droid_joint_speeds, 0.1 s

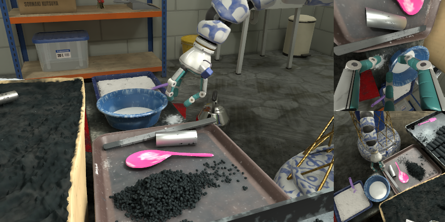R joints 18 -4 -13 26 -18 -22 9, 571 -234 103, 42 -7 -90, 73 -56 39, 44, tips 0 -30 147, 26 15 146, -26 15 146. Torso joints 554. Camera 839 510 454, -27 -85 -45, -95 30 0

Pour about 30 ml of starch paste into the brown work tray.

[0.05, 0.00, 0.34, 0.02, 0.74, 0.00, -0.57, 0.69, 0.000, 0.000, 0.000, 0.000, 0.000, 0.000, 0.000, 0.000, 0.000, 0.000]
